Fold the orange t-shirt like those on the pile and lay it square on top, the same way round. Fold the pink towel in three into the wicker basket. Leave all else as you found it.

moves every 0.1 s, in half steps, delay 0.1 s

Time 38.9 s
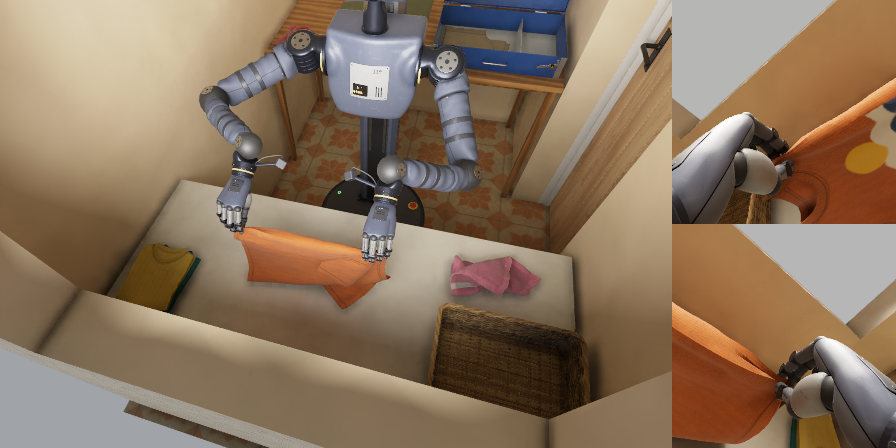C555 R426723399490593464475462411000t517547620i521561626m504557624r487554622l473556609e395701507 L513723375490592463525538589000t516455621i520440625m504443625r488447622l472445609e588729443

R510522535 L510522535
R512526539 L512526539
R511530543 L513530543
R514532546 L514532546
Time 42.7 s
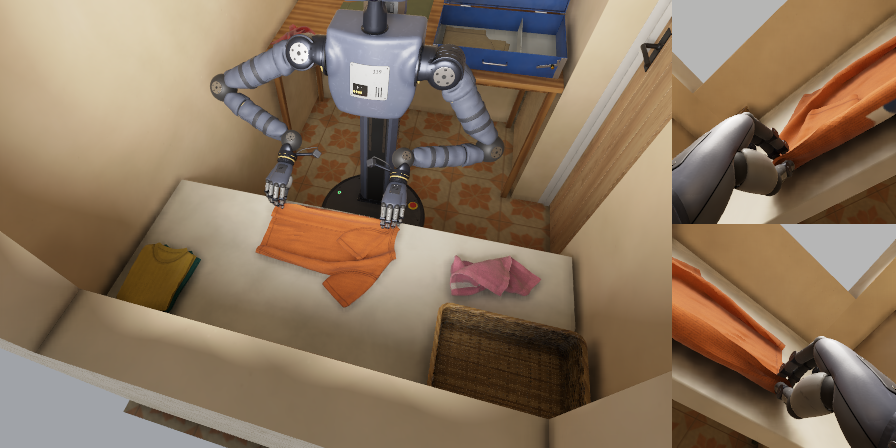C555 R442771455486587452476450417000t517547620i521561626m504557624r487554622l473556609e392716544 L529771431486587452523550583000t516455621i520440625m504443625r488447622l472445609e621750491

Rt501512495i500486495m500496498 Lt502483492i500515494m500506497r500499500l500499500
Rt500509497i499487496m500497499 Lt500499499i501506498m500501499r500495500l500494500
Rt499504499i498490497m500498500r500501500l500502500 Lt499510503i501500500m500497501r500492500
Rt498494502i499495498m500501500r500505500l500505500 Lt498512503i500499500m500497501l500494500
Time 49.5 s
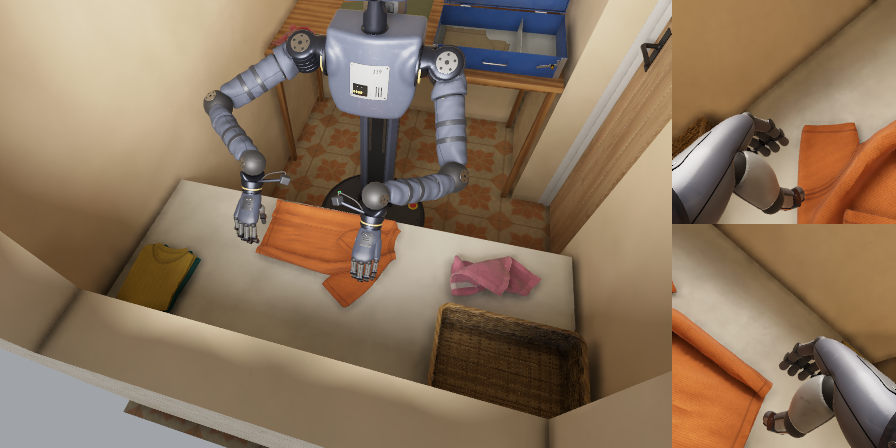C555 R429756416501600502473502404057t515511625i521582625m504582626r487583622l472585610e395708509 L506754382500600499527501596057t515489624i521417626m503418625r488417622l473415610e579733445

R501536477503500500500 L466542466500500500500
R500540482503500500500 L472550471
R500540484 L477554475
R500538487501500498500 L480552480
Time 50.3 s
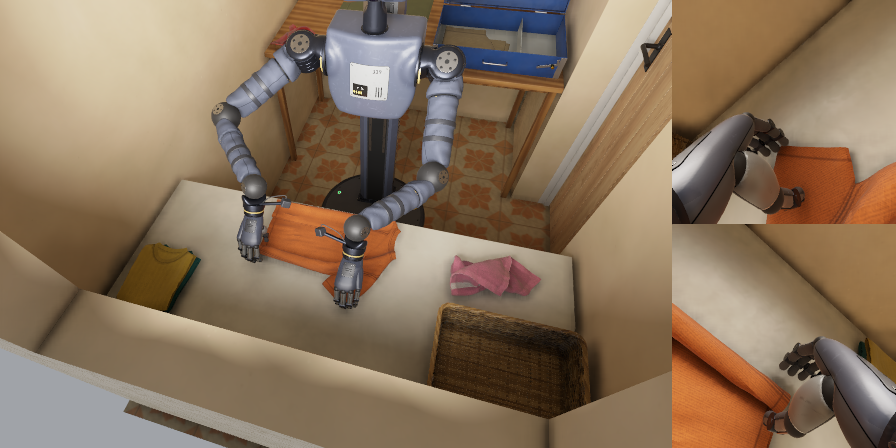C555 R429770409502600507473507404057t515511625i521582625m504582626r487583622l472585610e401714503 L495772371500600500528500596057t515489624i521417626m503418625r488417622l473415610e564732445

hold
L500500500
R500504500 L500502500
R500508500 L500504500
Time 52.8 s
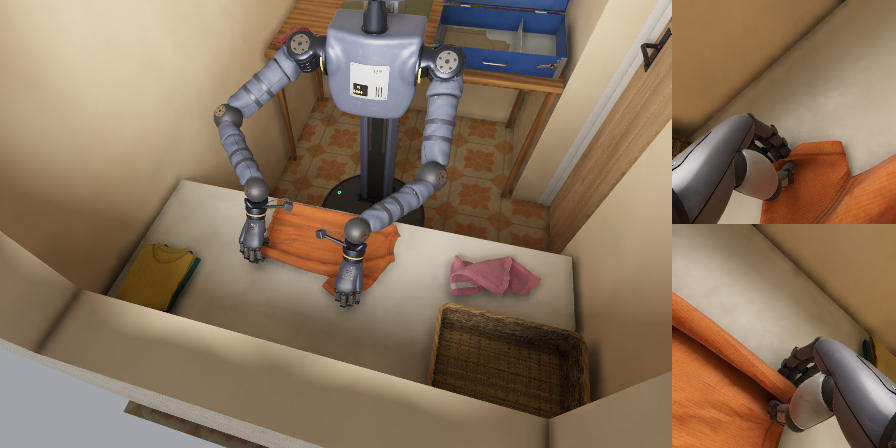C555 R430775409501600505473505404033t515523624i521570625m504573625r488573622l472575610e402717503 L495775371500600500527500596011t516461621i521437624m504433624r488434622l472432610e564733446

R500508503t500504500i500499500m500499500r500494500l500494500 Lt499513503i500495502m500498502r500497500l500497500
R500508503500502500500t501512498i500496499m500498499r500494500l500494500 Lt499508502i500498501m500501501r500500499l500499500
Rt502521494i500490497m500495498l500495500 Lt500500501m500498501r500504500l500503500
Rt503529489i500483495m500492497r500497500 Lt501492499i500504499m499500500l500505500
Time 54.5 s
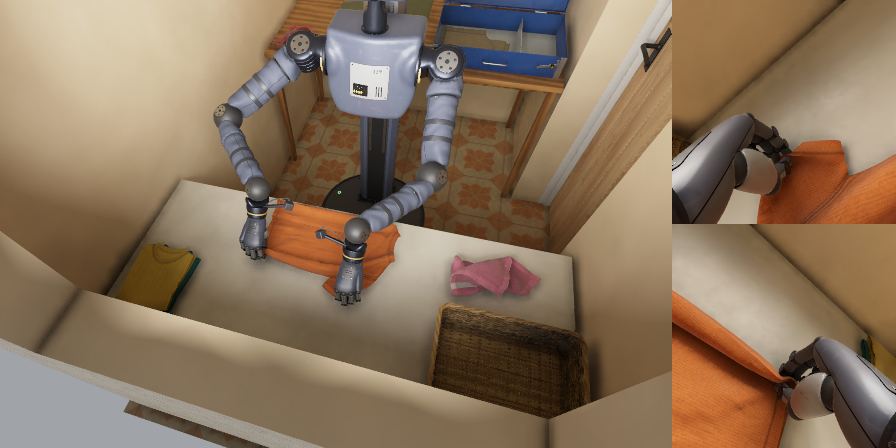C555 R430775409501600503473503404000t516548619i521560625m504559624r488557622l472559610e401717504 L495775371500600500527500596000t516451619i521439625m504442623r488443622l472441610e564733446

Lt502483491i499517494l500501500
Rt503519490i499482493r500499500l500499500 Lm500504498r500501500
Rm500494498 Lt502482491
R498504499 L500500497
R498500496500500500500i499481493r500499500 L500494494m500505498
R498494490t503520490l500499500 L498486493t503481490i500518493r500501500l501501500e502488491
R496488486497500500500 L497476492
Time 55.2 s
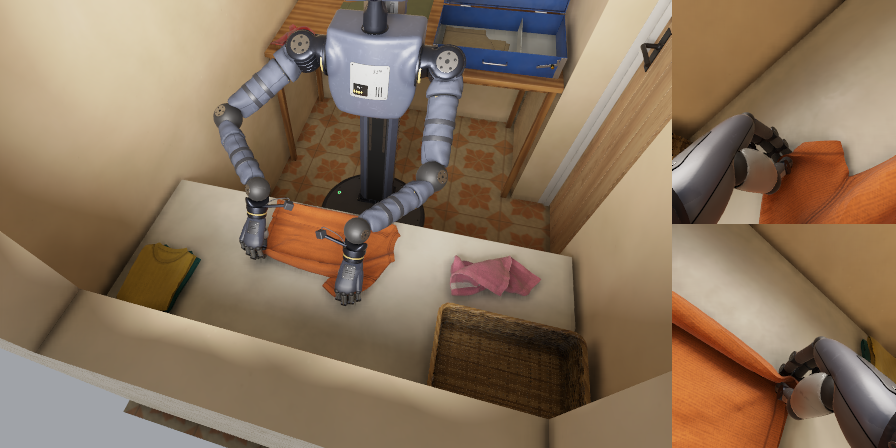C555 R430775409501600503473503404000t516548620i521560625m503557624r488555622l472557610e401717504 L495775371500600500527500596000t516451620i520439625m504442623r488444622l472442610e564733446

R495482485496500502500i499480492m501494497r500499500l500499500e499488492 L498470490
R496480483496500502500t503521489l500499500 L498466493
R496480483497500500500 L500464494
R496478483497500500500 L498466496i497519493m500505498
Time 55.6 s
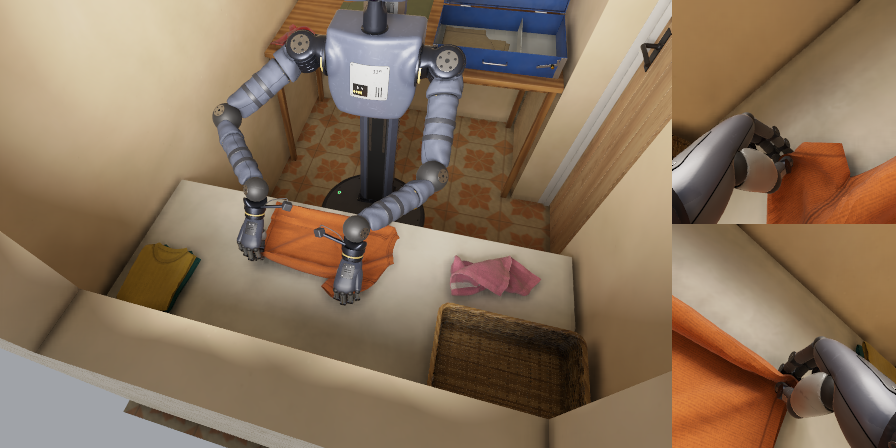C555 R429772406500600501473501404000t516548620i522560626m504557624r488554622l472556610e402715502 L495769369500600500527500596000t517450620i523439625m504443623r488444622l473443610e563729443

R496476483m501493497r500499500 L498466496
R497478485 L498464499r500501500
R496480486 L501468498l500501500
R496482489m500493497 L501474498t503481489m501505498
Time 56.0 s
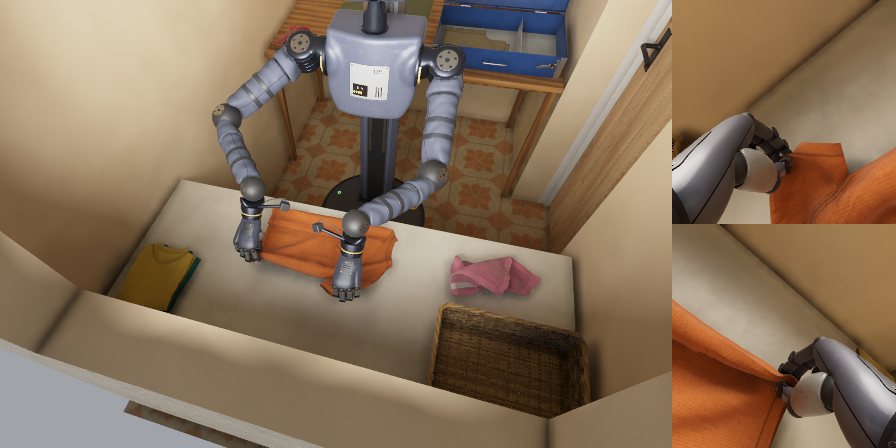C555 R428767402500600500473500404000t517548620i522560626m504557624r488553622l472555610e402714500 L494761368500600500527500596000t516451620i520439625m504444623r488445622l473443610e563726442

R497486492 L500478500
R498492496 L499486502
Rl500499500 L500496500
hold
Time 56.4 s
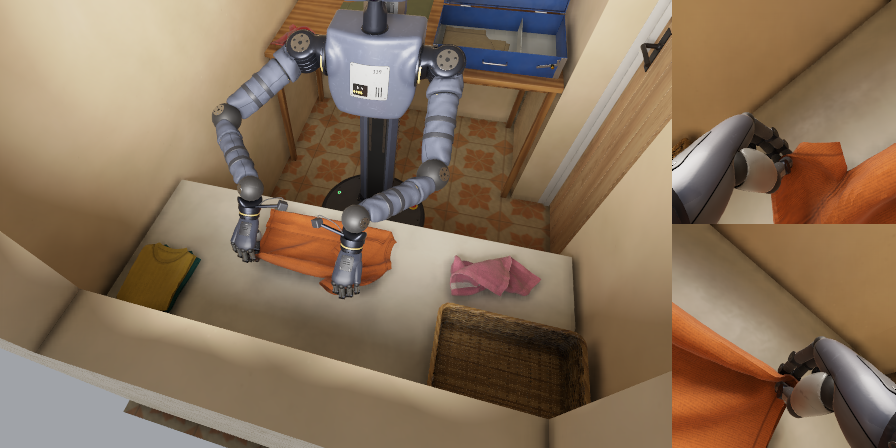C555 R427764400500600500473500404000t517548620i522560626m504557624r488553622l472555610e403713499 L494757368500600500527500596000t516451620i520439625m504443623r488445622l473444610e563725441

L500500500
Ri498479492
hold
R502496504497500500500 L502492507499500502500
R502492507496500502500t502521489 L504486514496500502500
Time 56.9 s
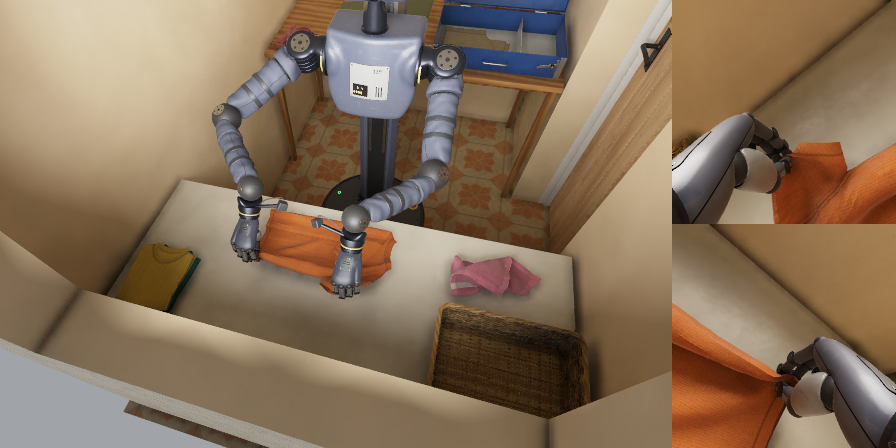C555 R427764400500600500473499404000t517549620i524559626m504556624r488553622l472554610e403713499 L494756368500600500527500596000t516451620i520439625m504443623r488445622l473444610e563725441

R502490510494500500500 L507482519493500502500
R504490511493500502500r500499500 L507482522493500502500
R504492514493500502500i495479491m501493497l500499500 L508482525493500502500
R504492514493500502500 L506482526493500502500
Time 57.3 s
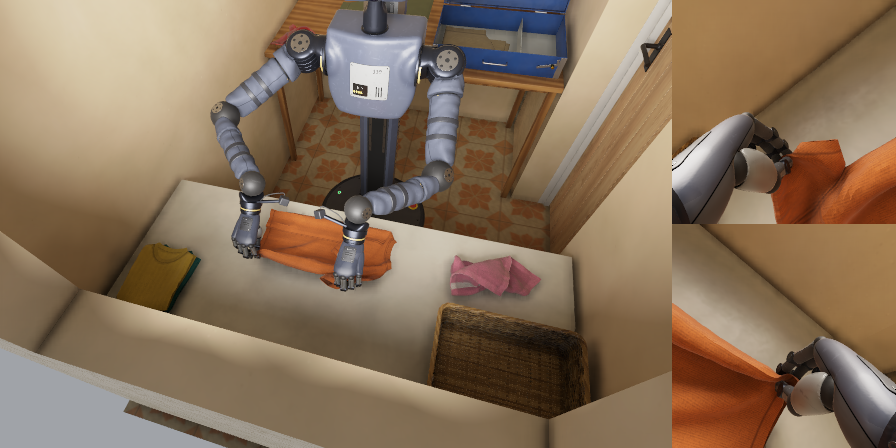C555 R428762402498600495473495404000t517550620i525559626m504556624r488552622l472554610e401713502 L496753372498600495527505596000t516451620i520439626m504443623r488445622l473444610e567727442

R504492517490500502500 L507484529490500502500
R504492517490500502500m500493497 L510488532490500502500
R504496520490500502500i499478491 L510492535490500502500
R506498518489500504500 L510496537490500502500e531518513
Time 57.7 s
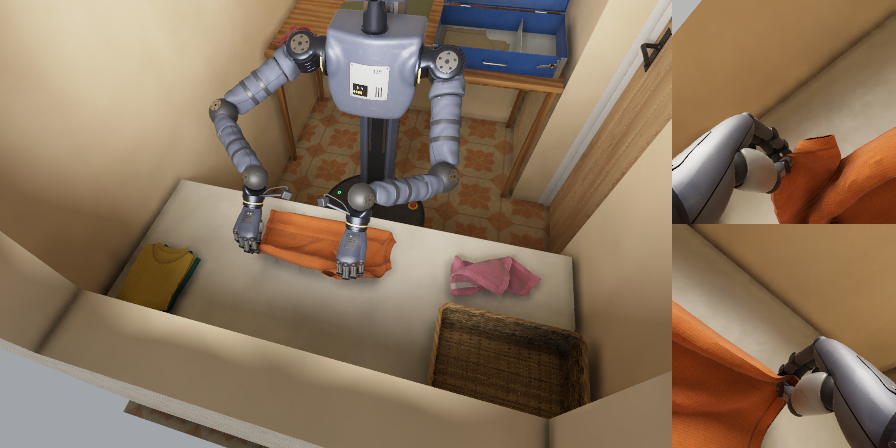C555 R428760406497599488473488405000t515550620i521560626m504556624r488552622l472553610e399713506 L497749378497599488527512595000t516451620i520439626m504443623r488445622l473444610e572731444

R504502520488500505500 L510502540489500504500
R506502521486500504500 L513504543488500505500
R507502522487500502500t503521488r500499500 L512508547486500504500
R507502522487500502500 L514508549487500502500
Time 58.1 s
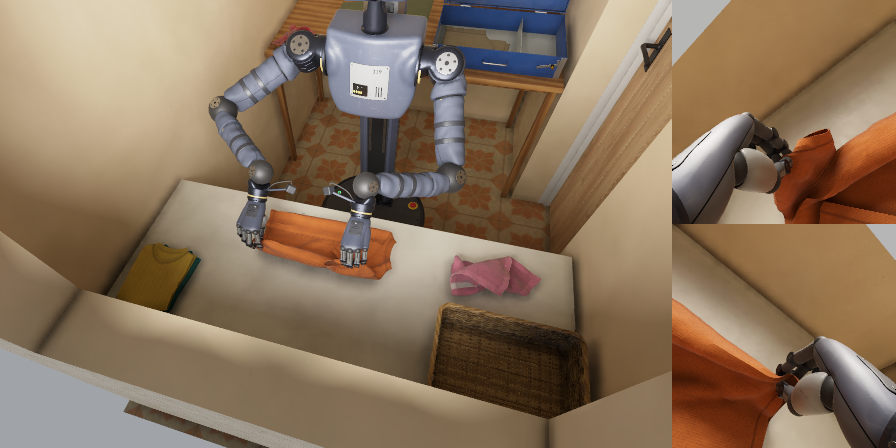C555 R430761410494598479473478406000t516550620i525558626m504556624r488552622l472553610e397715512 L500750387494598479527522594000t516451620i520439626m504443623r488445622l473444610e579737448

R506504521486500504500 L512510547487500502500
R503504521486500504500e492504525 L512512544486500504500
R506506521486500504500 L512514542486500504500
R506506521489500504500 L512514539489500504500
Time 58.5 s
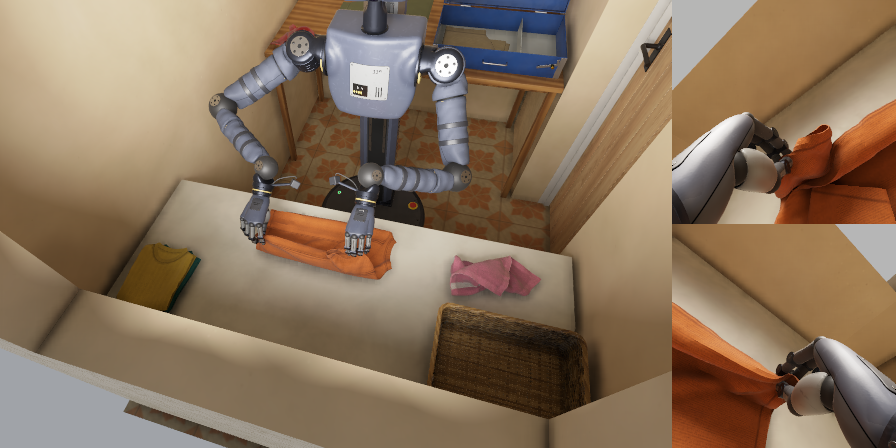C555 R431761414491595469474468409000t516550620i525558626m503556624r488551622l472553610e395716517 L502752396491595469526533591000t516451620i520439626m504443623r488445622l473444610e585743454

R506508518490500502500 L509518536490500502500e525514524
R504508517490500502500 L508520533490500502500
R505510515490500502500 L510524532490500502500
R504512514490500502500 L509528529492500503500
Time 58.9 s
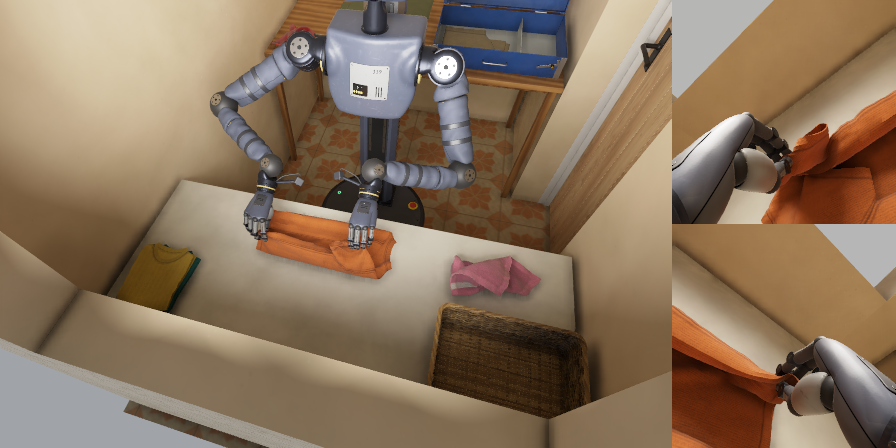C555 R432763417489592461475460412000t516550620i525558626m503556624r488551622l472553610e395718522 L504756404489592461525540588000t516451620i520439626m504443623r488445622l473444610e591747460

R504514514492500503500 L508528528493500502500
R502512513492500503500 L505526525493500502500
R504512511493500502500 L506528521493500502500
R504512511493500502500 L507528519493500502500
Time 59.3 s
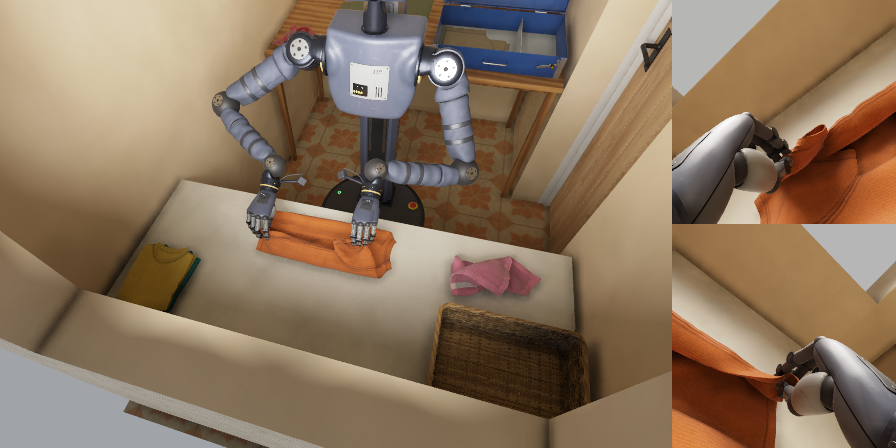C555 R432765420487589456476454415000t516550620i525558626m503556624r488551622l472553610e395721525 L506762409487589456524546586000t516451620i520439626m504443623r488445622l473444610e595750466

R503510508493500502500 L506524518493500502500
R502508507494500500500 L503520515494500500500
R502506504497500500500 L502512507497500500500
hold
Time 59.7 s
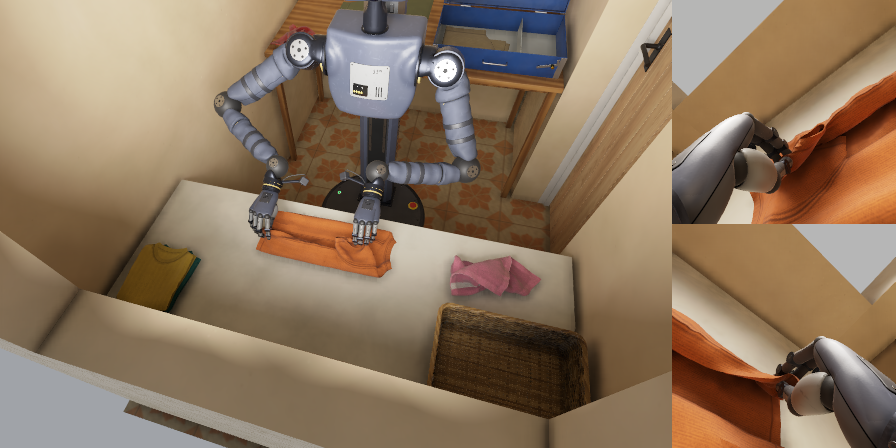C555 R433767422487587452476450417000t516550620i525558626m503556624r488551622l472553610e396723528 L507766413486587452524550583000t516451620i520439626m504443623r488445622l473444610e598753471

L500500500
hold
hold
R500504506497500500500 L502504504497500500500
R502508510493500502500 L502510510493500502500
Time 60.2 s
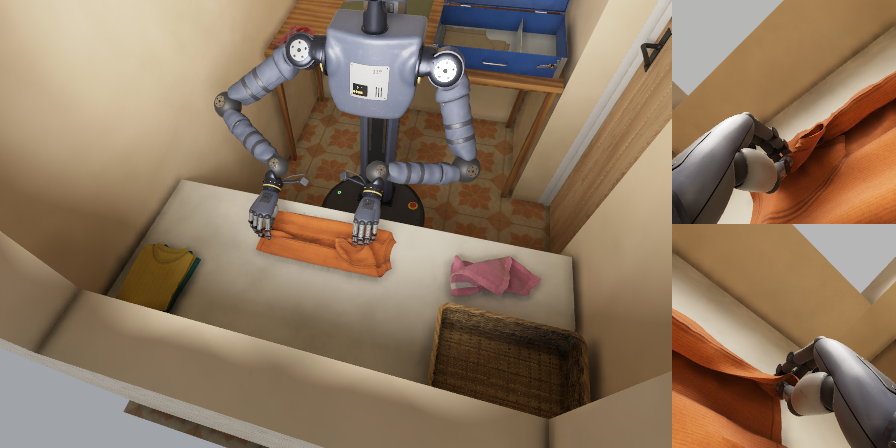C555 R433768422486586452476450417000t516550620i525558626m503556624r488551622l472553610e396723528 L507766413486587452524550583000t516451620i520439626m504443623r488445622l473444610e598753471

R504512514492500503500 L504514514493500502500e511502512
R504514514492500503500 L505514515492500503500e512502513
R504514514493500502500 L505514512492500503500
R502512513494500500500 L502512513493500502500
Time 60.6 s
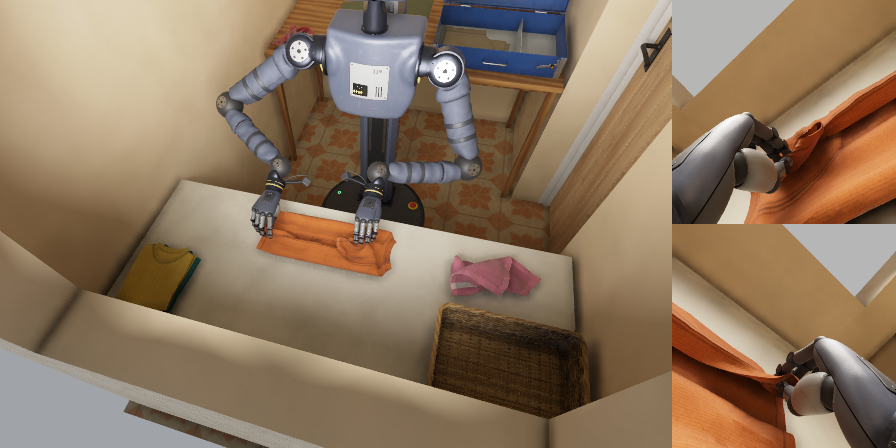C555 R434770424485583447478444420000t516550620i525558626m503556624r488551622l472553610e397725531 L508769415485583447523555580000t516451620i520439626m504443623r488445622l473444610e600753474

R502506507 L501506508
R500502503497500500500 Li500520492
hold
R500500500
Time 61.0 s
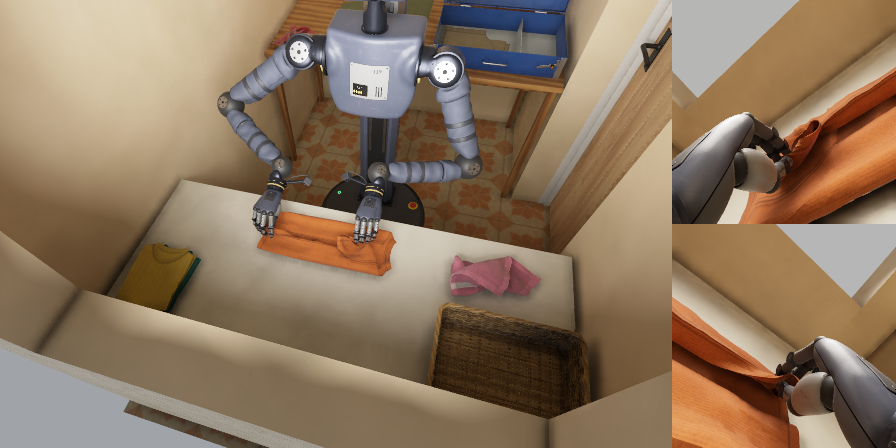C555 R434771426485582444478442421000t516550620i525558626m503556624r488551622l472553610e397726532 L508771417484582445522557579000t517450620i521439626m504443624r488445622l473444610e601754476

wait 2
R500498497t503518490i495481492r500501500 L500498497t501486493i498516494m500504499
Rt501505498i496489496m501497499r500504500l500504500 Lt500489495i498515495m500503499
R498498496t500490503i497498499m501502501r500508500l501505500 L501498496t499495498i498512496m500501500r500499500l500499500
R498496496t501484504i499501499m501504501r500508500l500506500 L498498496t498508502i499504498m500497500r500495500l500495500
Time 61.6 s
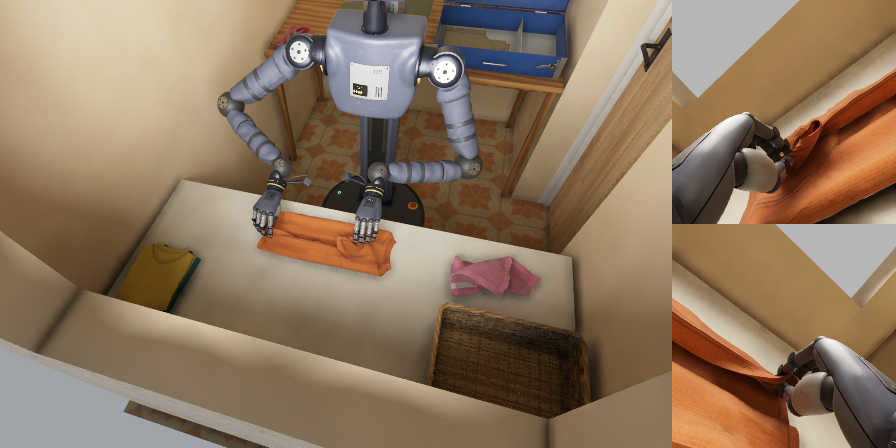C555 R434771425485582444478442421000t514550620i522559626m503556625r488552622l472554610e397726532 L508770416484582445522557579000t517451620i522439626m504444624r488445622l473444610e601754476

Rt501480504i499503499m500506500r500508500l500506500 L498496496t498516504i499500499m500495501r500493500l500494499
R500498497t501485503m500504500r500504500l500505500 L500496497t498518504i499499499m500495501r500494500l500494500
R500498497t500492501i500505500m500505500r500505500l500507500 L500498497t499516503i500494501m500494501r500494500l500494500
R498496496t500497500i500504500r500504500l500506500 L500498497t500508501l500495500
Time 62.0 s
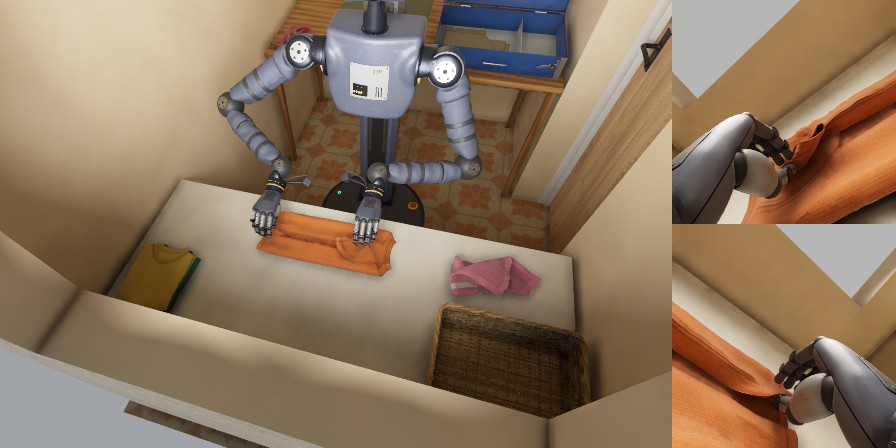C555 R434770424484582444478442421015t515531624i521561625m504562625r488561622l472562610e397726532 L508770415484582445522557579009t515464623i521440625m504439625r488439622l473438609e601754475

R498496496t500498499i500505500m500504500r500505500l500506500 L498498496t500505500i500495500m500495500r500495500l500495500
R498496496 L498496496i500497500l500496500
R501496496t500496500i500504500m500504500r500504500l500504500 L498496496t500504500i500496500m500496500r500495500l500495500
R501496496i500504500m500504500r500504500l500504500 L500496497i500496500m500497500l500496500
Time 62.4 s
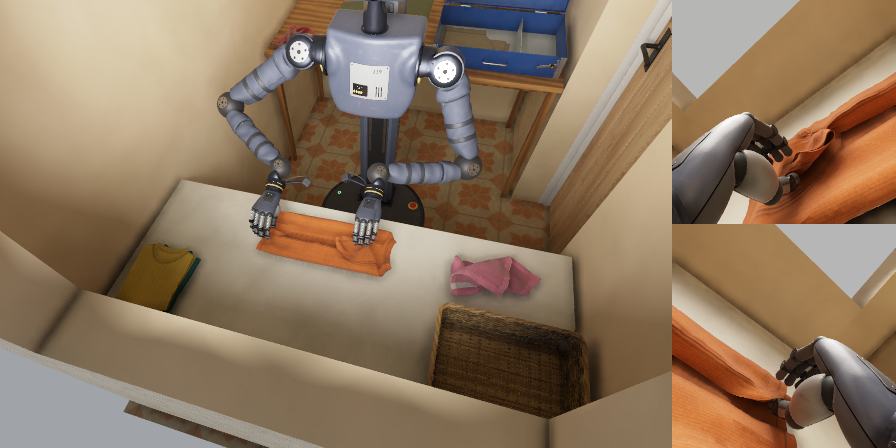C555 R433770423485582444478442421023t515528624i521566625m504566625r488566622l472569610e397726531 L507769415484582445522557579024t515473624i521434625m504434625r488434622l473432609e600754475

R500498497t500495500i500504500m500505500r500505500l500505500 L500498497t500505500i500495500m500496500r500495500l500495500
R498498496i500504500 L501498496m500496500
R498496496t500495500i500504500m500504500r500504500l500504500 L500496494t500505500i500496500m500495500r500496500l500496500
Rt500497500 Lt500503500
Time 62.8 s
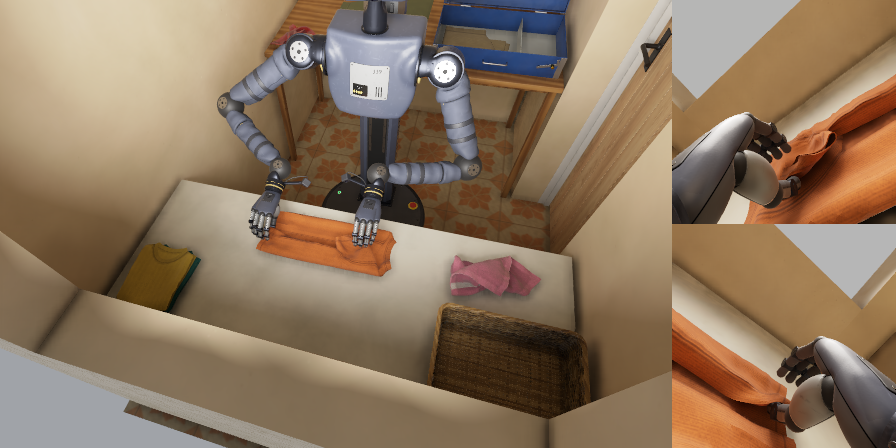C555 R433769423484582444478442421033t515523624i521571625m504571625r488572622l472574610e397726531 L507769414484582445522557579033t515477624i521429625m504429625r488428622l473426609e600754474

L498498499
R500500500
hold
hold
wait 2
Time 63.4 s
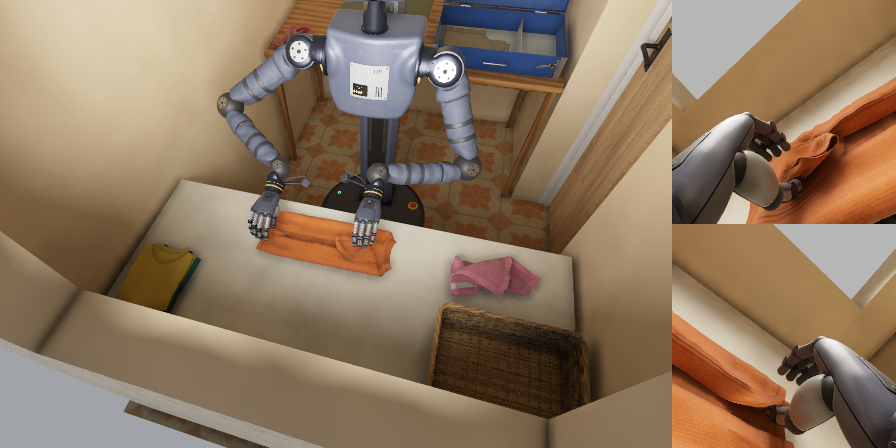C555 R433769422484582444478442421038t515520624i521574625m504574625r488574622l472576610e397726531 L507768413484582445522557579039t515480624i521426625m504426625r488426622l473424609e600754474

R502496510 L504498511
R506492521 L506494521
R505488528 L509490526
R502486531e487482515 L511488530
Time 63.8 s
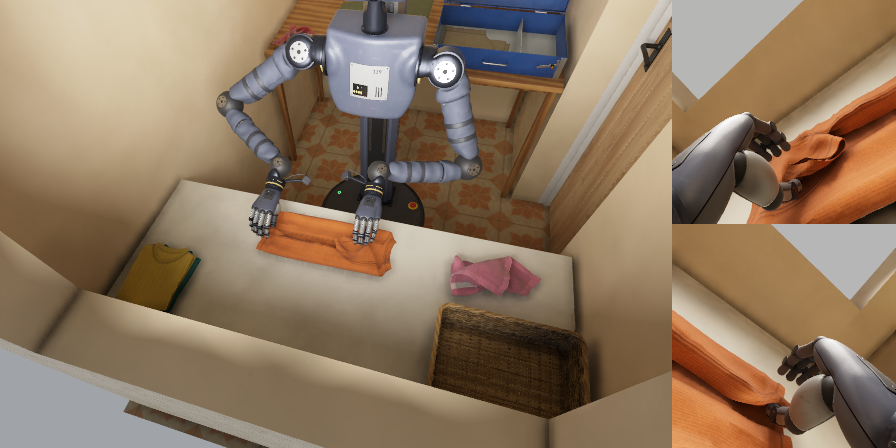C555 R434768425485582444478442421038t515520624i521574625m504574625r488574622l472576610e397725532 L508767416484582445522557579039t515480624i521426625m504426625r488426622l473424609e601754475

R501484533503500500500 L511484530501500498500e510498503
R501478530507500498500t500499500i500501500m500501500r500501500l500501500 L514478527504500498500t500501500i500499500r500499500l500499500
R497470529510500498500 L516472524508500497500
R492466528513500498500t500498500i500501500m500502500r500502500l500502500 L520468523511500496500i500499500m500499500r500498500l500498500
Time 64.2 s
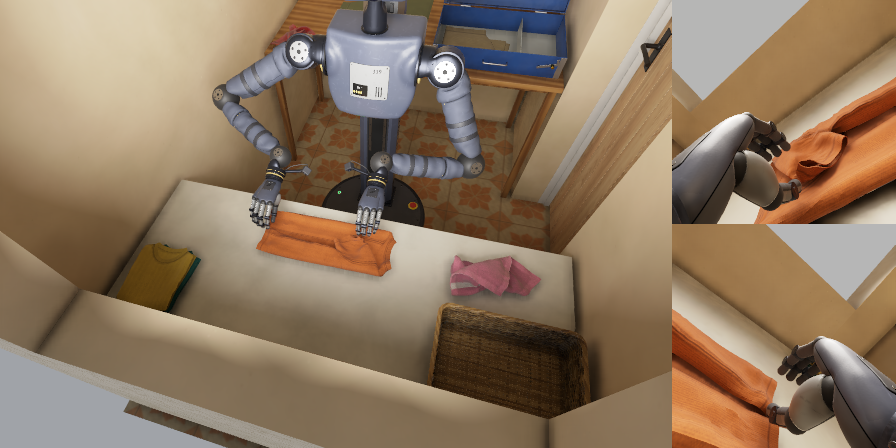C555 R434764432485584447477445420039t515520624i521574625m504574625r488575622l472577610e394721535 L511763422485583447523555580039t515480624i521426625m504426625r488426622l472424609e603754476

R488464527514500496500i500501500m500501500r500501500 L520460517513500498500t500501500i500499500l500499500
R486464525514498496500t500498500i500502500m500502500r500502500l500502500 L515458510514500496500t500503500i500498500m500498500r500498500l500498500
R484466525515492497500t500498500 L507458504515506495500m500498500
R482466524518488497500t500497500i500503500m500503500r500503500l500503500 L500460500518512494500t500503500i500497500m500497500r500497500l500497500
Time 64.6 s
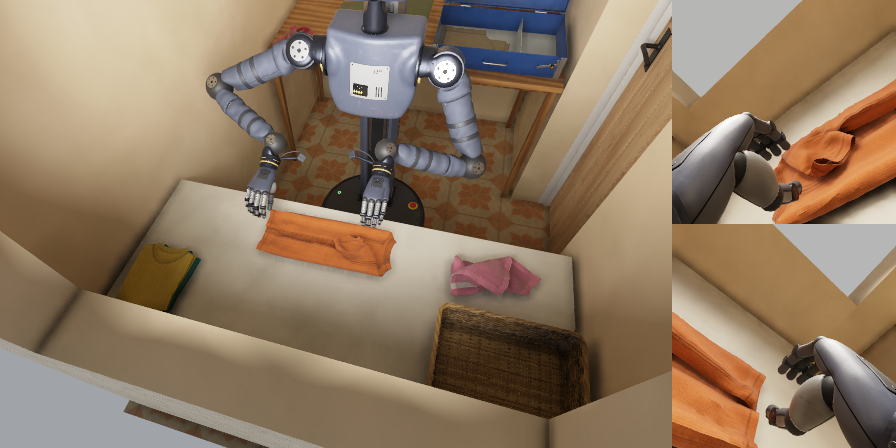C555 R432756438488589456477454414043t515518624i521576625m504576625r488576622l472579610e390712539 L515755426487589455525547585043t515482624i521424625m504424625r487424622l472422609e603753474

R481468523518488497500 L498460496516514493500e488478456
R480470520515488497500t500497500i500503500m500503500r500503500l500503500 L494460495516512493500t501503500i500497500m500497500r500497500l500497500e483476452
R480472517514488496500 L492462494515512495500e478478458
R479474516514488496500t500498500i500502500m500502500r500502500 L491464492514512496500i500498500m500498500r500498500l500498500e479480466
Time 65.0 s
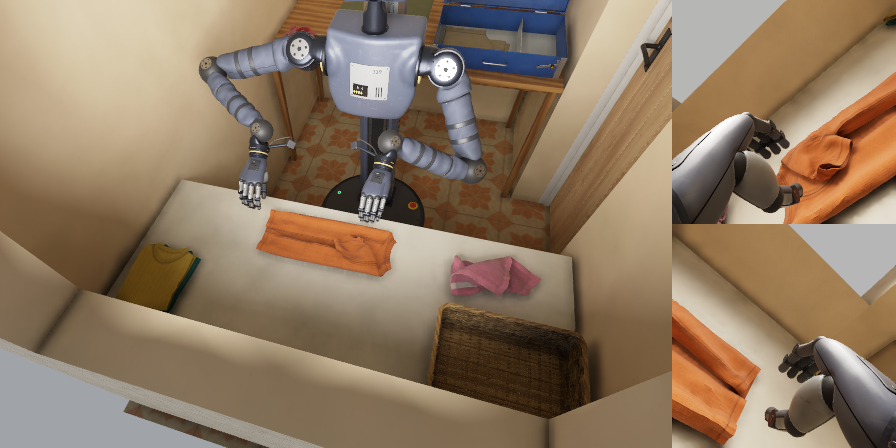C555 R428750443493594466484465407049t515515624i521579625m504579626r487579622l472582610e387700545 L514747426488594468535534587049t515485624i521421625m504421625r487421622l472419609e601748466

R480480514513490498500 L489468491512510495500t500501500
R484482510510492498500 L489474491510508495500
R492490506 L494486495
L498494499
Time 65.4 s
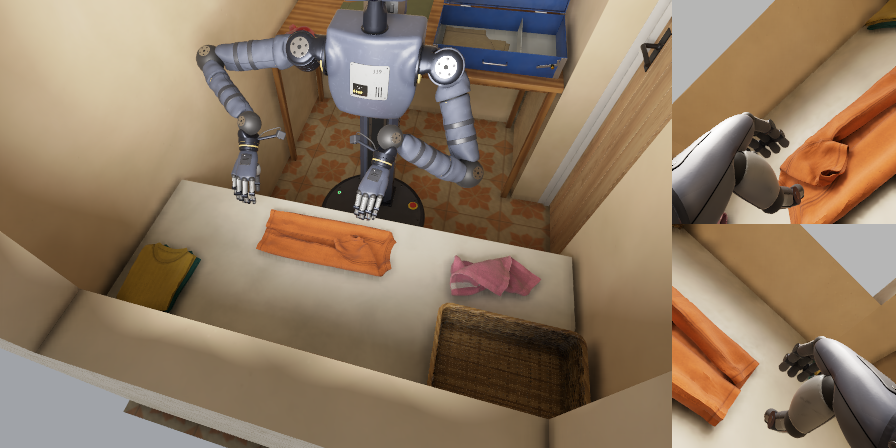C555 R424745446497596473490473404052t515514624i521580625m504580626r487581622l472582610e386693550 L512741424489597476542526587051t515486624i521420625m504420625r487419622l472417609e596745459

hold
hold
R501500498 L500500500502500501500 B501500500
B510500500
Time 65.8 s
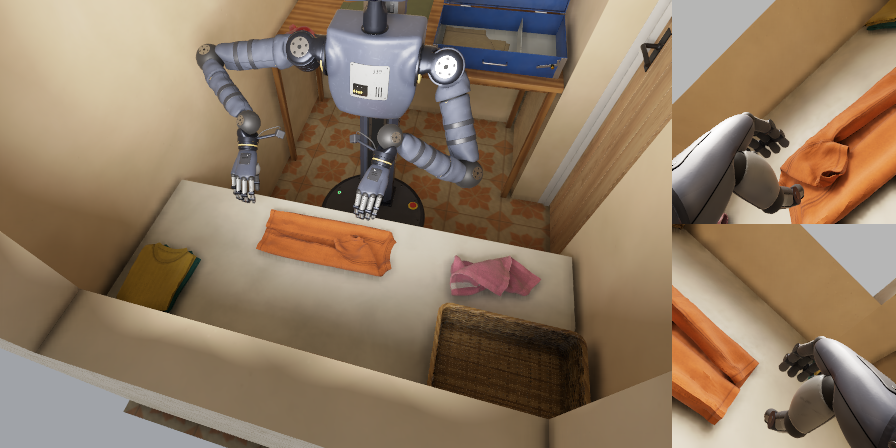C555 R424745446497596474490473404052t515514624i521580625m504580626r487581622l472582610e386692551 L512740424489597476542526587051t515486624i521420625m504420625r487419622l472417609e595744458

B524500500
B534500500
R498506490503500500500 B535500500
B525500500
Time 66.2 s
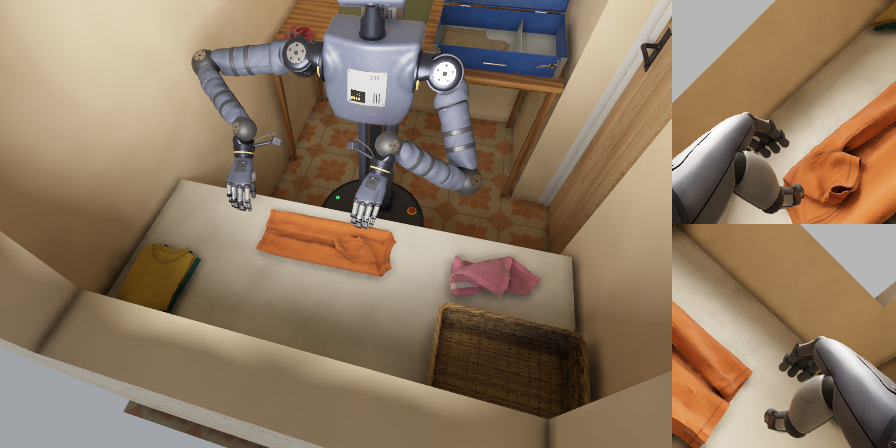C555 R421745436497596474490474404052t515514624i521580625m504580626r487581622l472582610e384692542 L509740414489597477542526587051t515486624i521420625m504420625r487419622l472417609e593744450

R500496506
hold
L504494511497500500500
hold
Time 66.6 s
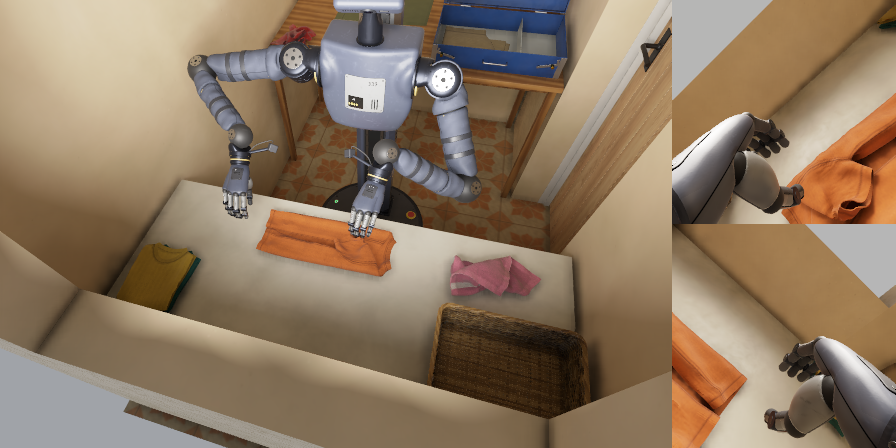C555 R420745432497597474490474404052t515514624i521580625m504580626r487581622l472582610e382692536 L508740410489597477542526587051t515486624i521420625m504420625r487419622l472417609e591744444

hold
hold
hold
hold
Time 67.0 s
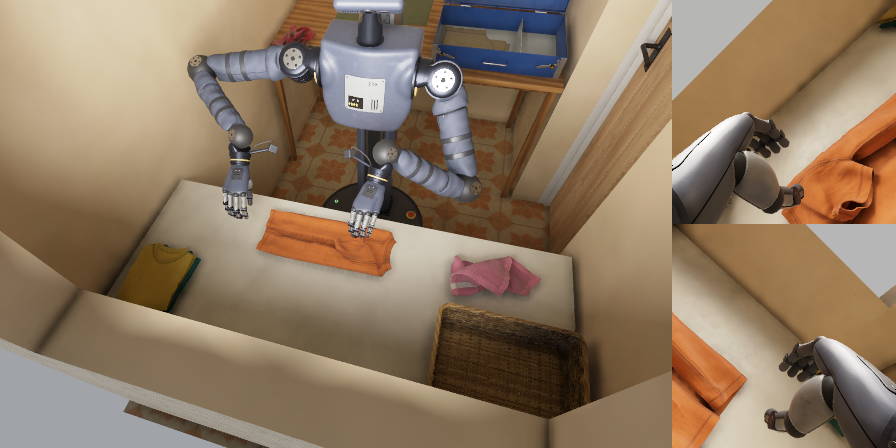C555 R420746432497597474490474404052t515514624i521580625m504580626r487581622l472582610e382692536 L508741410489597477542526587051t515486624i521420625m504420625r487419622l472417609e591744444

hold
hold
R500500503500496500500m500499500 L488500498501506498500
R503500508500490503500t500501500r500499500l500499499 L479500497503512497500t500499500r500501500l500501500
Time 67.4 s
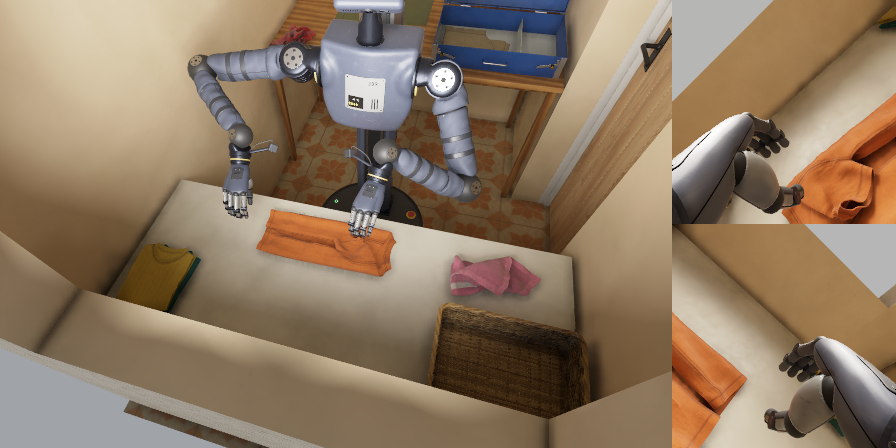C555 R420745432498597474491474404052t515514624i521580625m504580626r487581622l472582610e382692536 L507741410489597477543526587051t515486624i521420625m504420625r487419622l472417609e591744444

R504500511500486503500i500499500 L471500497503514497500i500501500m500501500
R504500511500486503500i500500501r500498500 L467500496503516497500i499500500m500500501r500502500l500501500
R504502511500484503500t501505500i500497500m500498500r500499500 L464502496504518495500t500495500i500503500m500501500l500501500
R505504512502482504500t500502500i500498500r500498500l500499500 L460502498504520495500t500499500i500502500m500502500l500501500
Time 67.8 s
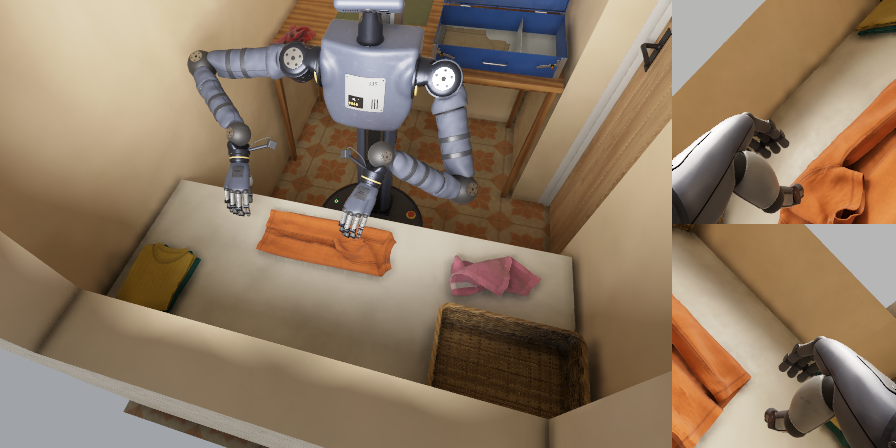C555 R421745434498597474501474403050t515514624i521580626m504580626r487579622l472581609e382690539 L501741409489597480553522582050t515485624i521420625m504420626r487421622l472418609e588743442

R504504514502480504500t500506500i500497500r500499500 L457504498504520495500t500495500i500503500l500501500
R505504512500480503500t500499500i500499500r500498500l500498500 L454504498504522495500t499500500m500503500r500502500l500502500
R505504512500480503500t500504500i500497500m500498500 L452506498504524495500t500496500i500502500m500501500
R507506514502478504500t500499500i500499500m500499500r500498500l500498500 L449508498504524495500t500501500i500501500r500502500l500502500
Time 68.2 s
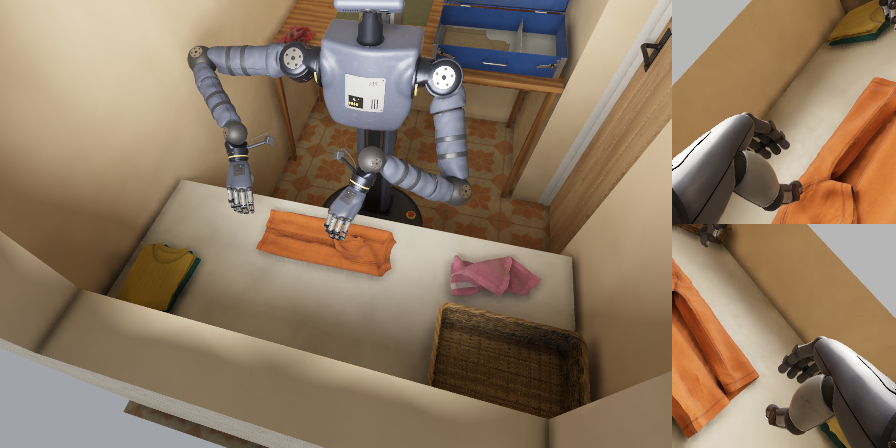C555 R422746437499597474516475404044t515518624i521577625m504578626r488578622l472580609e382688542 L491742409490598485566517573044t515482624i521423625m504423625r487422622l472420609e582741438

R507508514500476506500t500505500i500497500m500498500 L446508499505524494500m500501500
R508508512500476506500t500499500i500499500m500499500r500498500l500498500 L445508500507524495500t500501500m500501500r500502500l500502500
R508508512502476504500t500504500i500497500m500498500 L443512502507526495500t500495500i500502500
R508510512502476504500t500499500i500499500m500499500r500498500l501498500 L441514502504526495500t500498500m500503500r500502500l500502500
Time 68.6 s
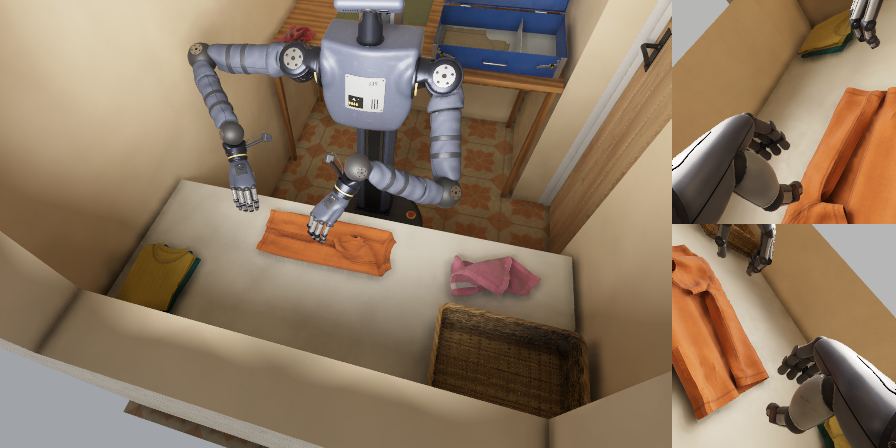C555 R424748440500597475533477409040t515520624i521574625m504576625r488576622l472578609e383686543 L479744409493599491579511560043t515482624i521424625m504424625r487424622l472422609e573738435

R508512512500476506500t500504500i500497500m500499500 L441512502504526495500t500494499i500504499
R509512511500476506500t500499500i500499500r500498500l500498500 L439514503505526494500t499500500i500502500m500503500r500502500l500502500
R509512511500474506500t500504499i500497499m500498499 L438514505505528494500t500496500i500502500m500501500
R509512508500474506500t500499500i500499500m500499500r500498500l500498500 L439516506505528494500t500501501m500502500r500502500l500502500
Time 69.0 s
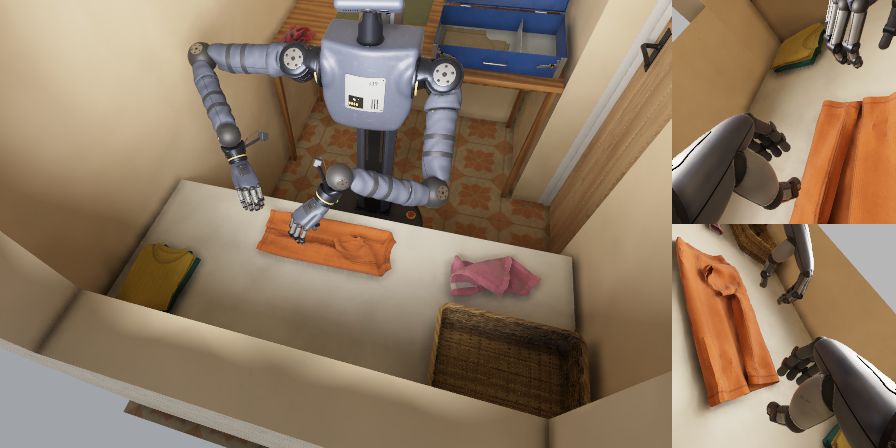C555 R426751442500597476550479416037t515522624i521572625m504575625r488574622l472576609e383686544 L466747410496600496590505543036t515478624i521427625m504427625r488426622l472424609e563735432

R509514508500476506500t500504500i500498500m500499500 L441516508504526495500t501495500i500502500
R511514509500476506500t500499500i500501500m500498500 L441516508504524495500t500501500i500501500
R512516508499476507500t500499500i500501500m500498500 L441518508504524495500e449472496
R512520505498478506500 L441522510501522496500i500499500e457460489
